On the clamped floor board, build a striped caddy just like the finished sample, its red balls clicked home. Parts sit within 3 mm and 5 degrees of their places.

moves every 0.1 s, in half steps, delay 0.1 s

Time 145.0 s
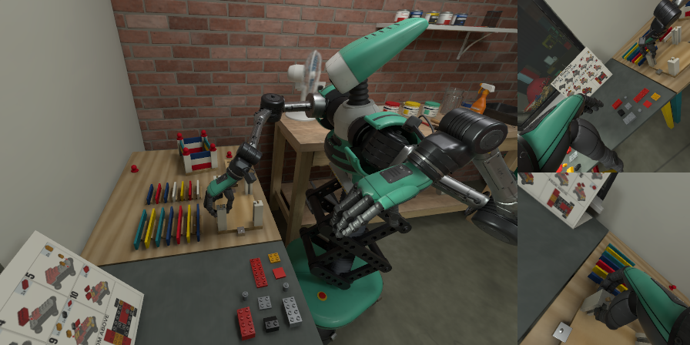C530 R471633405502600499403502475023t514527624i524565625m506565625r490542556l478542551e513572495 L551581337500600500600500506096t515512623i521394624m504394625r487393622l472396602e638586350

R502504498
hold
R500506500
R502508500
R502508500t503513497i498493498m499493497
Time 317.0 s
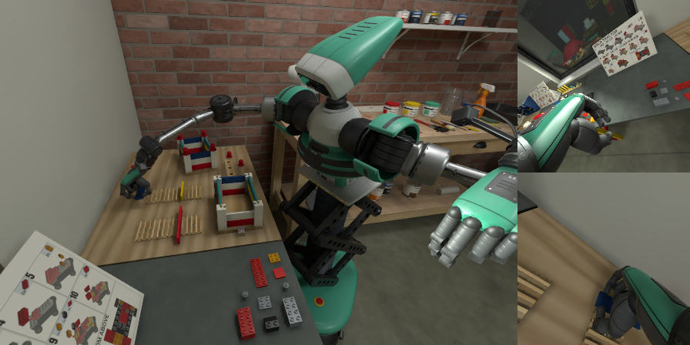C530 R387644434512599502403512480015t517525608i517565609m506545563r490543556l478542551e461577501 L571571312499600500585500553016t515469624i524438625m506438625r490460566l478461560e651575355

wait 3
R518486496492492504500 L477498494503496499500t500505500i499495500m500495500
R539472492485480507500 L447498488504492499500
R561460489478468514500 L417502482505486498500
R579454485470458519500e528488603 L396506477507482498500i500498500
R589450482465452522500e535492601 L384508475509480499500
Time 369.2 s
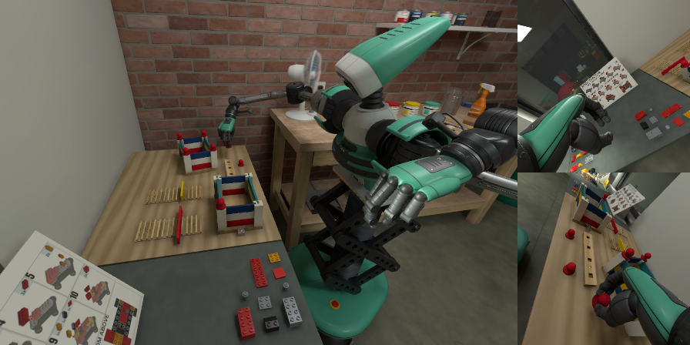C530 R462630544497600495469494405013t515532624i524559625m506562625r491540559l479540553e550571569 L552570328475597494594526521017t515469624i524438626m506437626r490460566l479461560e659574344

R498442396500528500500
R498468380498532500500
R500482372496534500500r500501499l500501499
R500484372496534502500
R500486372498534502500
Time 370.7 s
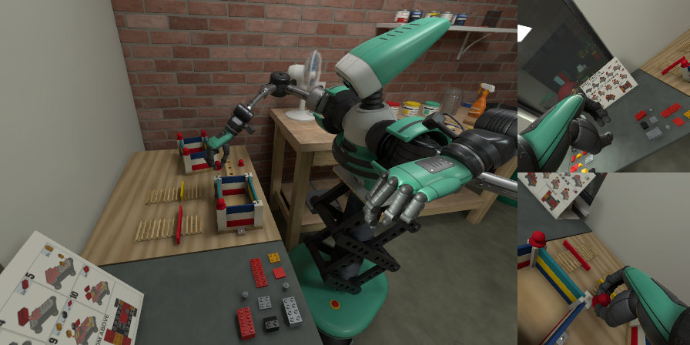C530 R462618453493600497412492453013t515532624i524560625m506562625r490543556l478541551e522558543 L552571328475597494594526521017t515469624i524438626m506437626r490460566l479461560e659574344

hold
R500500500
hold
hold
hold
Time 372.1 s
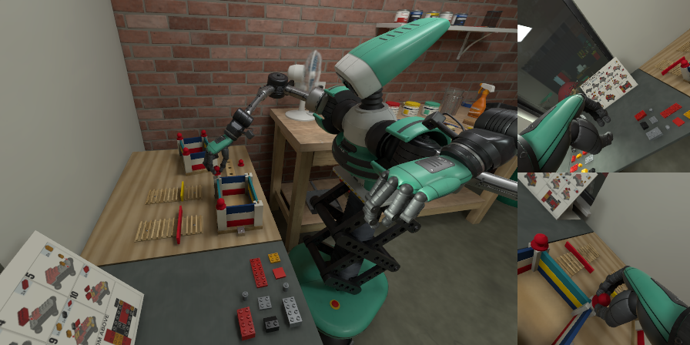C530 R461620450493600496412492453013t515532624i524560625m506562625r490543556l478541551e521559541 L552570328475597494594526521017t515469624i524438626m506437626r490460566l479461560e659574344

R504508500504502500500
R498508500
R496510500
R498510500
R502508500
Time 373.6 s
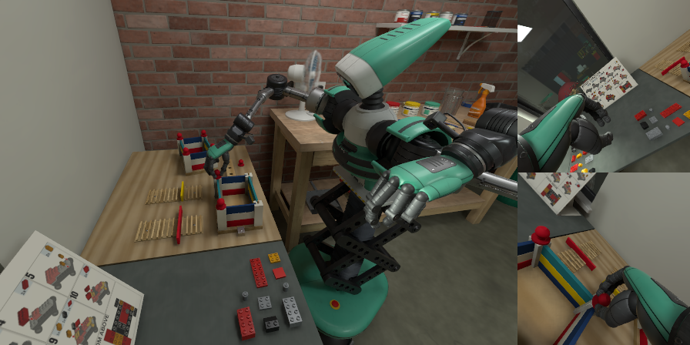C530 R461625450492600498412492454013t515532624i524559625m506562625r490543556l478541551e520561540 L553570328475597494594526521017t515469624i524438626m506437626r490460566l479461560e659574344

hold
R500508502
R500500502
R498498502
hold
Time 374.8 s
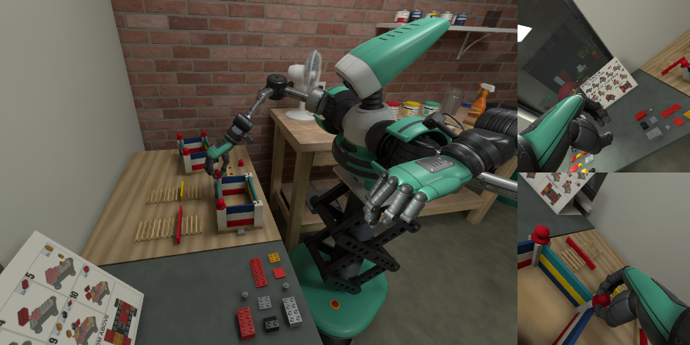C530 R461624451493600498411493454015t515531624i524560625m506563625r490543556l478541551e520561540 L552570328475597494594526521017t515469624i524438626m506437626r490460566l479461560e659574344

Rt500497500i500503500m500502500
Rt500494500i500507500m500506500r500499501l500499501
Rt500490500i500510500m500508500r500499502l501498503
Rt500493500r500498506l500498505
Rm500503500r500499504l500499503
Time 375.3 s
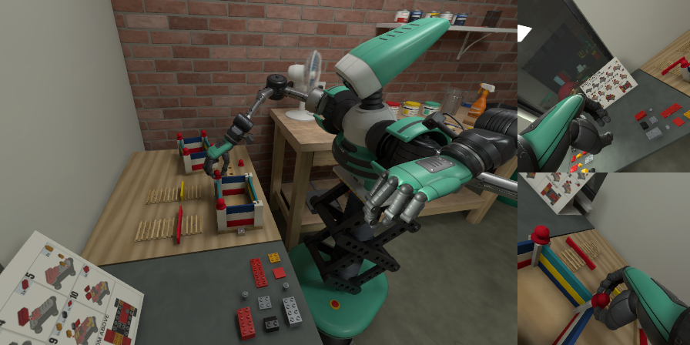C530 R461624451493600498411493454028t515525624i524567625m506569625r490542557l478540552e520561540 L552570328475597494594526521017t515469624i524438626m506437626r490460566l479461560e659574344

Rr500497504l500500502
Rr500498503l501500502
Rt500500501r500499503
Rr500500502
Rr500500502l500500502
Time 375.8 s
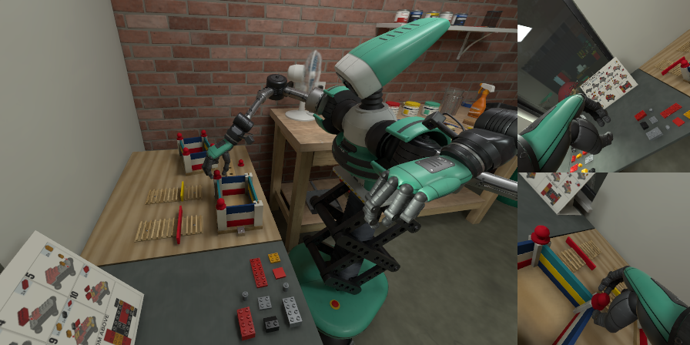C530 R461624451493600498411493454036t515521624i524572625m506572625r490539564l479539557e520561540 L552570328475597494594526521017t515469624i524438626m506437626r490460566l479461560e659574344

Rr500500502
R500496500l500500502
R500472500r500501501
R502448502500498500500e508474504
R510432516500492500500
R523436532500482500500
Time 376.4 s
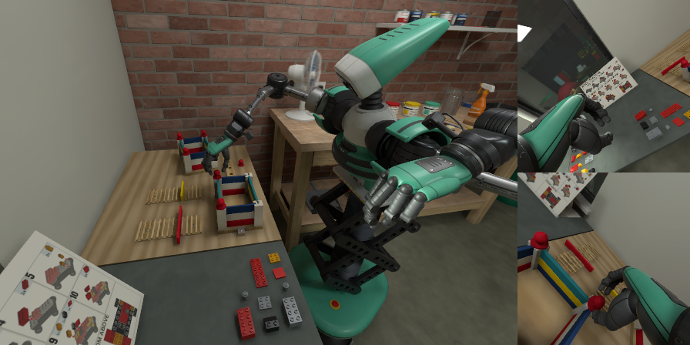C530 R462617451493600498412493453036t515521625i524572625m506572625r490540566l479539559e522557542 L552571328475597494594526521017t515469624i524438626m506437626r490460566l479461560e659574344

R535478547500464500500
R545526563502448498500
R551560573502440498500
R555576577500438498500
R557582579500438498500
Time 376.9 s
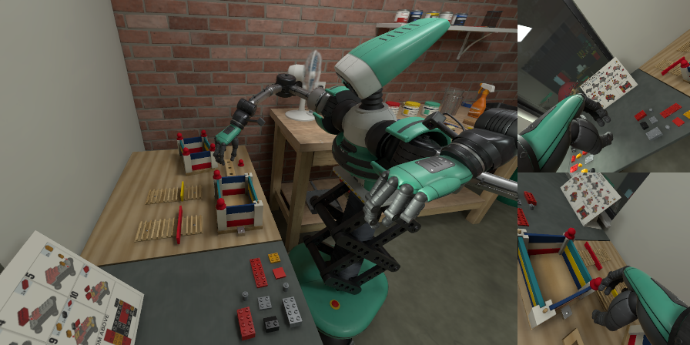C530 R471617464494600497435494425036t515521625i524572625m506572625r490540566l479539559e533563557 L552570328475597495594526521017t515469624i524438626m506437626r490460566l479461560e659574344

R557580579500440498500
R555574575500442498500
R549568567500448498500
R539554551502458496500
R527538536502472496500
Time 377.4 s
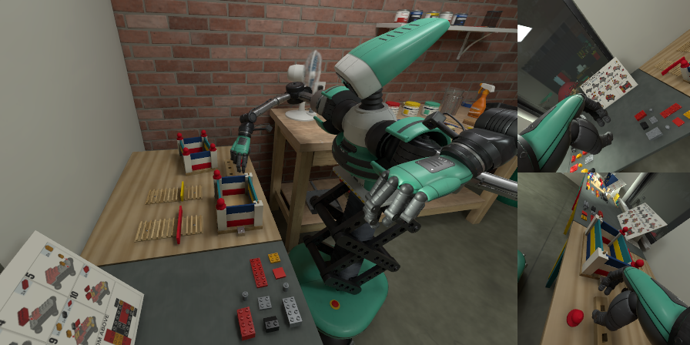C530 R487639486497600494487494401036t515521625i524572625m506572625r490540566l479539559e549574568 L552570328475597494594526521017t515469624i524438626m506437626r490460566l479461560e659574344

R514520520502486498500
hold
hold
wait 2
R500500500
hold
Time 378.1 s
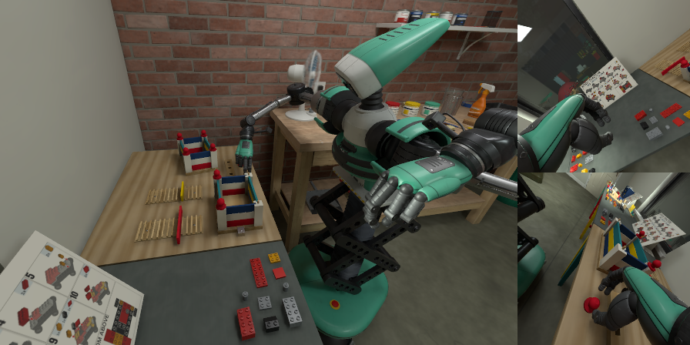C530 R490643489498600495496495400036t515521625i524572625m506572625r490540566l479539559e549574568 L552570328475597494594526521017t515469624i524438626m506437626r490460566l479461560e659574344

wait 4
R500500498
hold
R500500500
hold
R500504500
R500518498500498500500
R500532498
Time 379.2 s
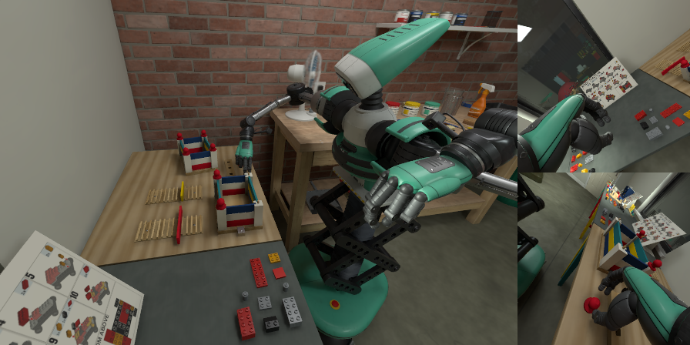C530 R490644489498600495497495400036t515521625i524572625m506572625r490540566l479539559e548574568 L552570328475597494594526521017t515469624i524438626m506437626r490460566l479461560e659574344

R500538498e488498494
R500534500t500504500i500497500m500497500
R500520500500500500500t500506500i500495500m500495500
Rt500506500
Rt500506500i500495500m500495500
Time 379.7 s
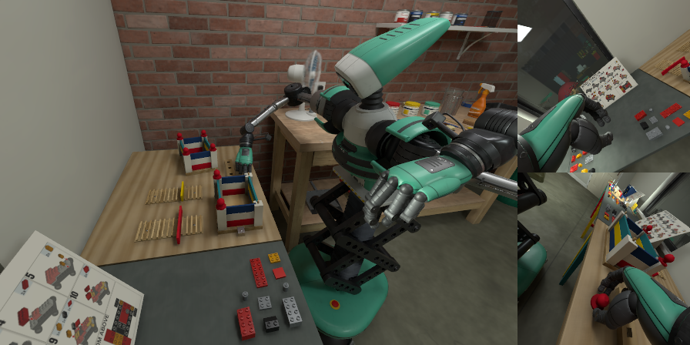C530 R490651488499600495497495400027t515526625i524568625m506568625r490540566l479539559e546574567 L552571328475597494594526521017t515469624i524438626m506437626r490460566l479461560e659574344

Rt500505500i500495500m500495500
R500500500t500505500i500495500m500495500
Rt500505500i500495500m500495500
Rt500503500i500495500m500499500
Rt500501500i500494500
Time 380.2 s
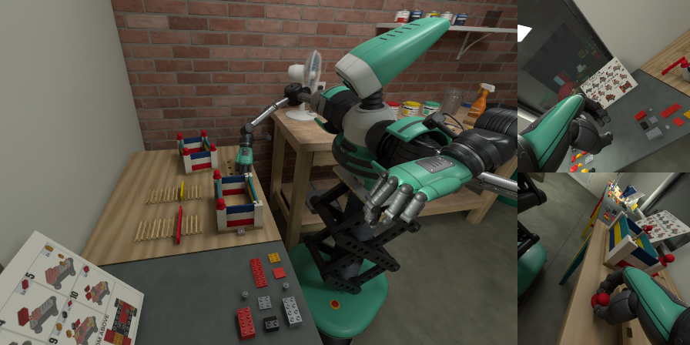C530 R489651488499600495497495400017t515531625i524562626m507563626r490540566l479539559e546574567 L552570328475597494594526521017t515469624i524438626m506437626r490460566l479461560e659574344

Rt500507498i499498499m500497499
Rt501515496i498495498m499493498r500500498l500500498
Rt502520493i498493497m499491496r500500497
Rt501515495i499493498m500492497l501500497
R500496500t501515495i499492497m500492497r500500497
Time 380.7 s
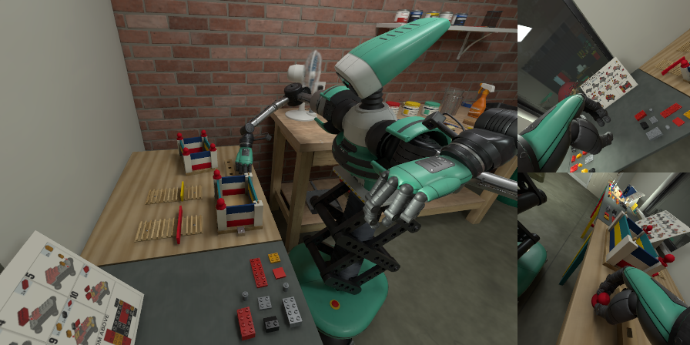C530 R490651488499600495497495400013t516533624i524561626m506563625r490540564l479539557e546574567 L552570328475597494594526521017t515469624i524438626m506437626r490460566l479461560e659574344

R500476500r500500497l501501498
R500450500l500500498
R500422500r500500497l500500498
R500402498i498491497l500500498
R500392490t501517494m500491496r500500497l500501498
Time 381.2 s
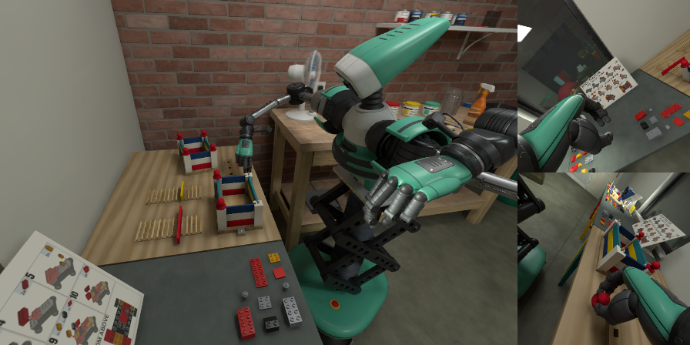C530 R490638488498600495497495400013t516533624i524561625m506563625r491540560l479540554e549573568 L552570328475597494594526521017t515469624i524438626m506437626r490460566l479461560e659574344

R504394476498504498500t501519494i498491497m500490496l500501498
R507418450498520498500t501520493i498490497m500489496r499501498l500501498
R511446424500538500500
R516470402500550500500l500501499e468476485
R520488390498552500500r500501499l500501499e451470471
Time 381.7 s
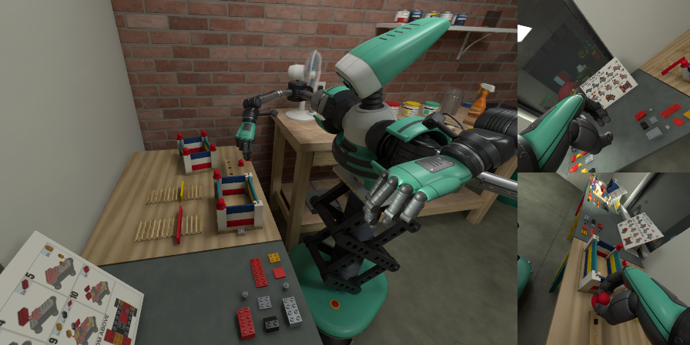C530 R492617473498600496472495404013t515533624i524560625m507562626r490541557l478541552e546568567 L552570328475597494594526521017t515469624i524438626m506437626r490460566l479461560e659574344

R520498388496550502500e437466455
R520502388498550502500
R520500386498552502500r500502499
R520500384498552502500
R520502384498552502500
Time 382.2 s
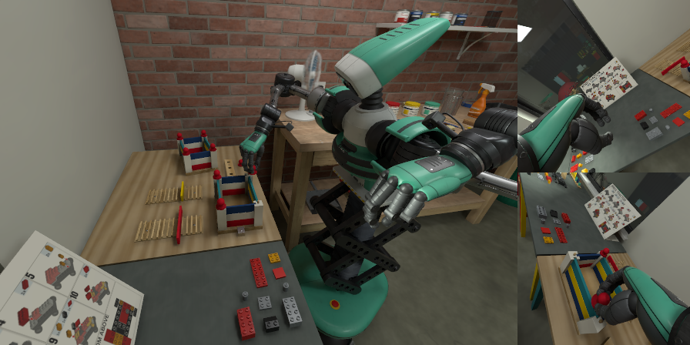C530 R497616442495600496431494428013t515533624i524560625m507562626r490543556l478542551e525558547 L552570328475597494594526521017t515469624i524438626m506437626r490460566l479461560e659574344

R520502384498552502500e421472347
R520508392498540502500e443480351
R516514404498526502500e464494373
R513514428498514502500e480502408
R511516452e491504438
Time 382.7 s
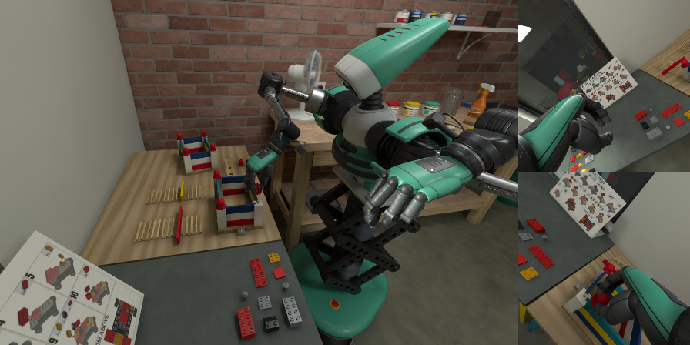C530 R502619416493600497412492454012t515533624i524560625m507562626r490543556l478542551e511555512 L552571328475597494594526521017t515469624i524438626m506437626r490460566l479461560e659574343

R506508476
R502506492
hold
hold
hold
hold
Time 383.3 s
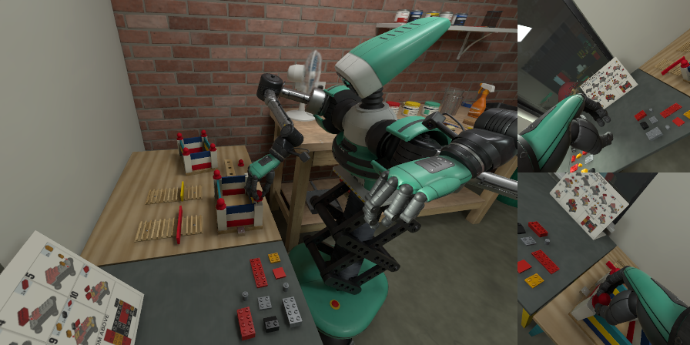C530 R502620412492600496412491454012t515533624i524559625m507562626r490543556l478542551e511555508 L552571328475597494594526521017t515469624i524438626m506437626r490460566l479461560e659574344

hold
R500500500502500498500
R502504498504500494500
R504508496506498494500
R500508498504498496500
R494508500
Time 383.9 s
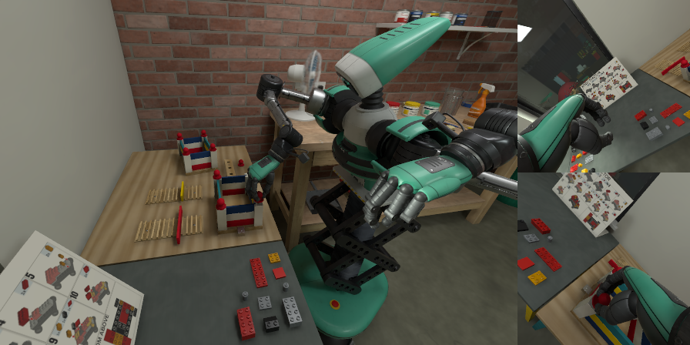C530 R503622412496600500412496453012t515533624i524559625m507562626r490543556l478542551e510556506 L552571328475597494594526521017t515469624i524438626m506437626r490460566l479461560e659574344

R496508502
R500508502
R502508500
R502510500
Rt503520493i499493498m499488495
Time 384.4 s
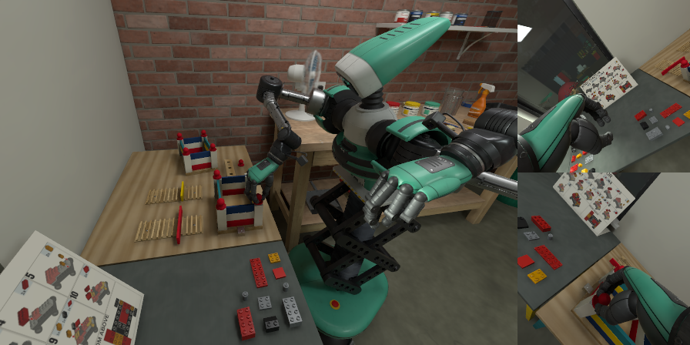C530 R502624412496600499412496453012t515533624i524559625m507562626r490543556l478542551e510557506 L552571328475597494594526521017t515469624i524438626m506437626r490460566l479461560e659574344

R500502500
hold
hold
R500508500
R500514500
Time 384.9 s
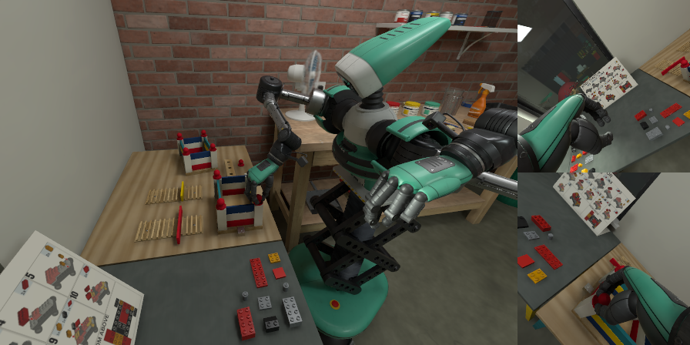C530 R502624412496600499412496453012t515533624i524559625m506562626r490543556l478542551e510557506 L552570328475597494594526521017t515469624i524438626m506437626r490460566l479461560e659574344

R500518502
R500522502
hold
Rt502521492i498492497m499490496
R500512502
R500504502
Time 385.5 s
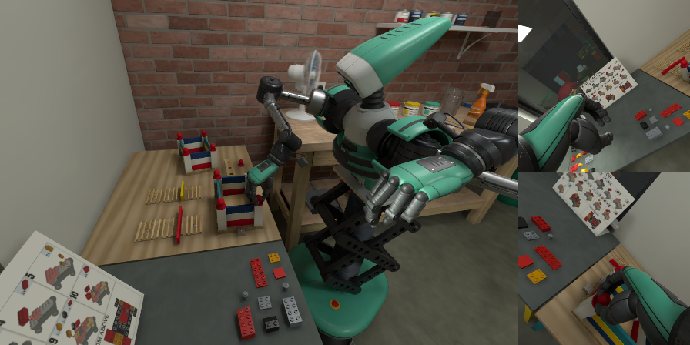C530 R502625412495600499412495453012t515533624i523559625m506562625r490543556l478542551e510558506 L553571328475597494594526521017t515469624i524438626m506437626r490460566l479461560e659574344

R500502502
hold
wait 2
Rt502516495i499494498m500492497
Rt500505498i500498499m500497499
Rt500499500i500501500m500501500
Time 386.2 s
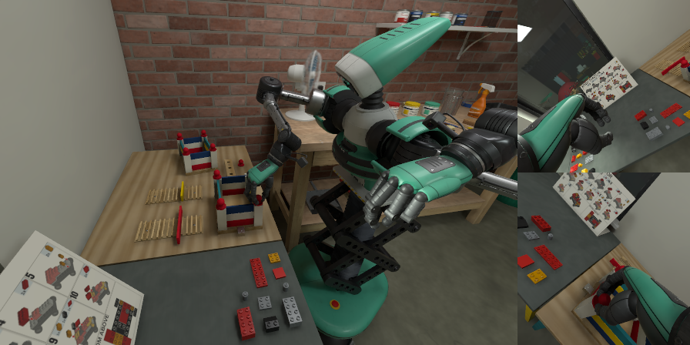C530 R502625412495600499412496453012t515533624i523559625m506562625r490543556l478542551e510558506 L552570328475597494594526521017t515469624i524438626m506437626r490460566l479461560e659574344

Rt500499500i500502500
Rt500498500i500503500m500503500
Rt500498500i500503500m500503500
Rt500494500i500507501m500507501r500499501l500499501
Rt500490500i500513501m500512501r500499502
Rt500492500i500515501m501513501r500498506l501498505
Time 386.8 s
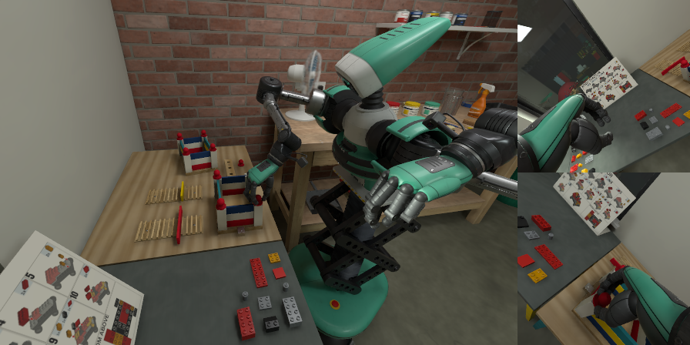C530 R503625412496600499412496453026t515526625i523565625m506568625r490542557l478541551e510558506 L552570328475597494594526521017t515469624i524438626m506437626r490460566l479461560e659574344

Ri500513500m501511500r500499504l500499503
Ri500503500m501508500l501499506
R500500500i500497500m500502500r500498503
Rm500495500r500498504l501499504
Rm500494500l500500502
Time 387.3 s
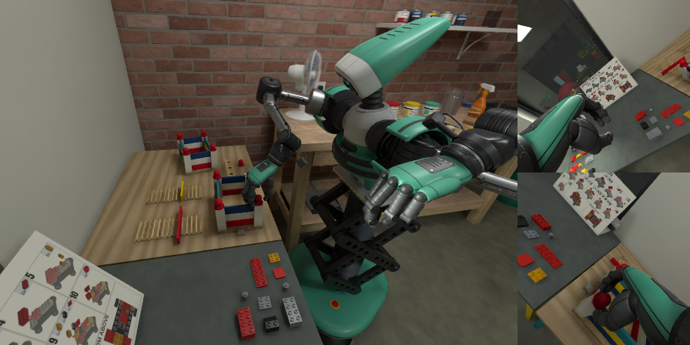C530 R502625412496600499412496453039t515521624i523573625m506578625r490539563l479539558e510558506 L552570328475597494594526521017t515469624i524438626m506437626r490460566l479461560e659574344

Rm500495500r500500502l500500501
Rr500501501
R500494500r500501501
R498472502r500501501
R496448508e508470514
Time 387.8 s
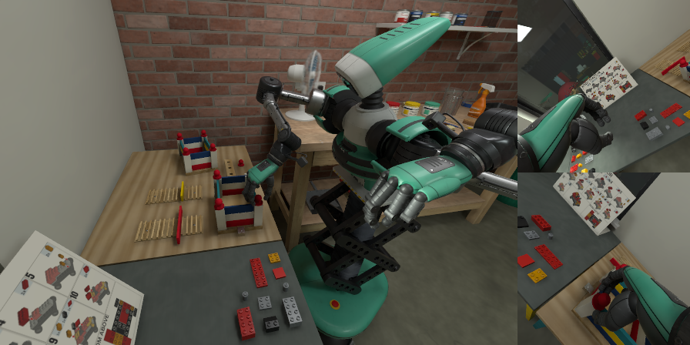C530 R502624412496600499412496453036t515521624i523573625m506573625r490540565l479539559e510558506 L552571328475597494594526521017t515469624i524438626m506437626r490460566l479461560e659574344

R485436534500488500500
R471438563500474500500
R458470591500464498500
R452504609500458498500
R456524617500454500500e556538635
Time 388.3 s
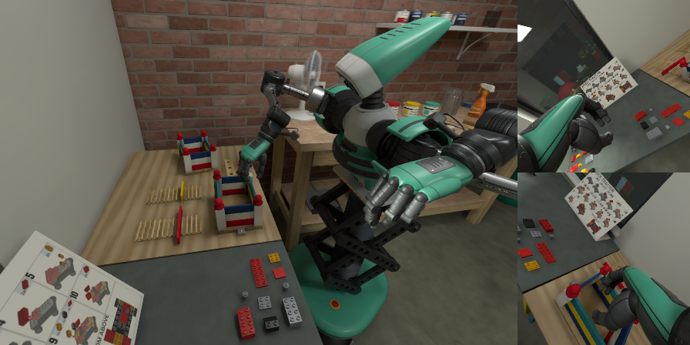C530 R494612431497600499426497433036t515521624i523573625m506573625r490540566l479539559e517556533 L552571328475597495594526521017t515469624i524438626m506437626r490460566l479461560e659574344

R464528619500454500500e568540623
R474526620500456500500e576538607
R480524622500456500500
R484526622500456500500
R486528624500458500500
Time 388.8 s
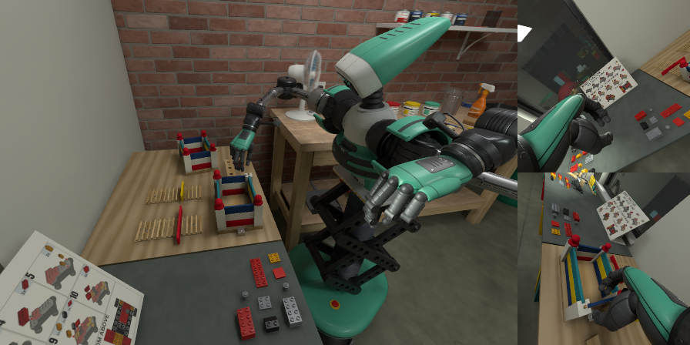C530 R487619460497600497457496410036t515521624i523572625m506573625r490540566l479539559e533565557 L552570328475597495594526521017t515469624i524438626m506437626r490460566l479461560e659574344

R486528624502458500500
R486526624502456498500
R488526622502454498500
R488528622502454498500
R486532622502456498500
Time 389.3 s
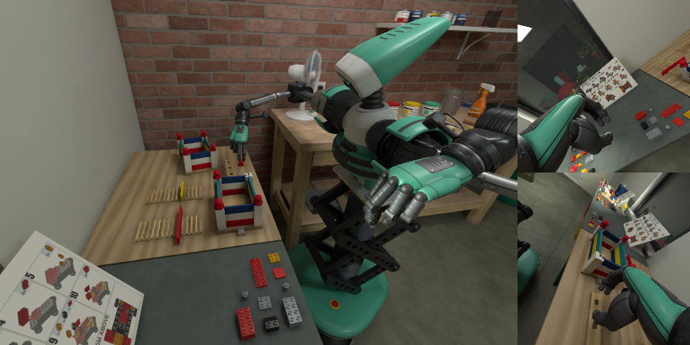C530 R483627497498600496500496400036t515521624i523572625m506573625r490540566l479539559e550572569 L552570328475597494594526521017t515469624i524438626m506437626r490460566l479461560e659574344

R486538618502458498500
R488550604502470500500
R490560586502484500500
R493556562
R495542538
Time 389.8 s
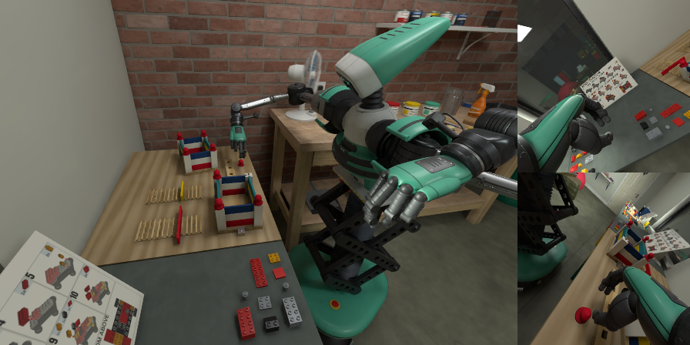C530 R480639521499600495521495402036t515521624i523572625m506573625r490540566l479539559e549574569 L552570328475597494594526521017t515469624i524438626m506437626r490460566l479461560e659574344

R496522518
hold
hold
hold
hold
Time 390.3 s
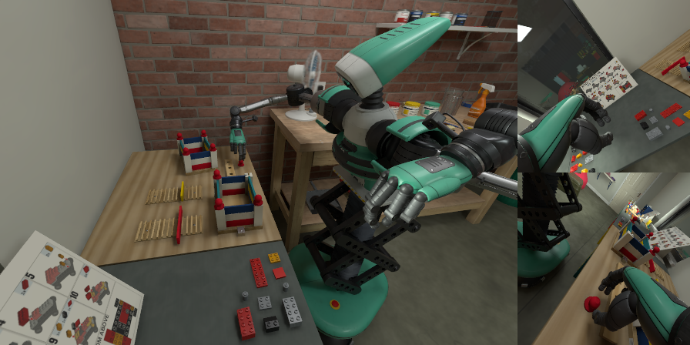C530 R479643524499600496522496402036t515521624i523572625m506573625r490540566l479539559e548575568 L552570328475597494594526521017t515469624i524438626m506437626r490460566l479461560e659574344

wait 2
R502516498500500498500
R504532496
R502536496
R500530498t500503500i500497500m500497500
R502518500t500505500i500495500m500495500
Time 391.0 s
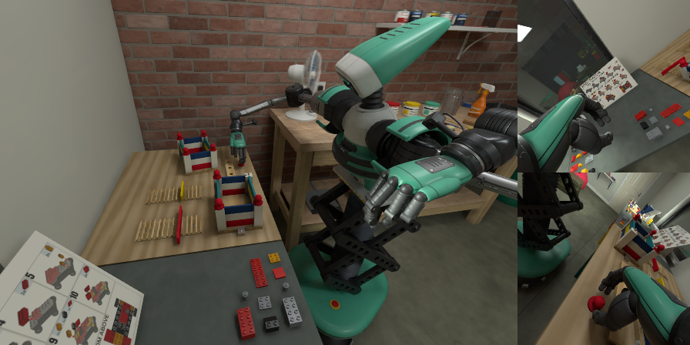C530 R479648524500600496522496402036t515521624i523572625m506573625r490540566l479539559e547576567 L552570328475597494594526521017t515469624i524438626m506437626r490460566l479461560e659574344

Rt500505500
R500502500t500505500i500495500m500495500
Rt500505500i500495500m500495500
Rt500505500i500495500m500495500
Rt500505500i500495500m500495500
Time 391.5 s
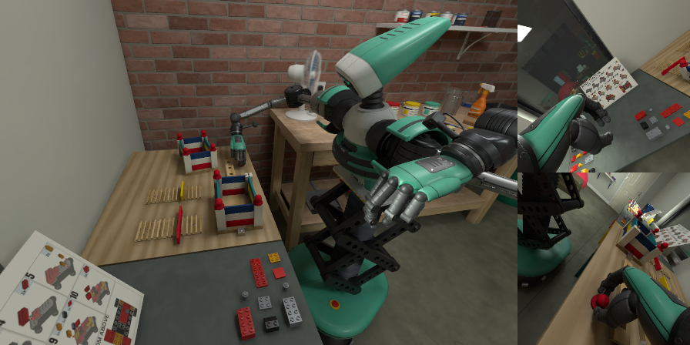C530 R479651524500600496522496402023t515527625i523566625m506566625r490540566l479539559e546577567 L552570328475597494594526521017t515469624i524438626m506437626r490460566l479461560e659574344

Rt500500499i500495500m500498500
Rt500499500i500495500m500500499
Rt500506499i500498499m500497499
Rt501515496i499496498m500494498r500500498l500500498
Rt502518495m500493498r500500497
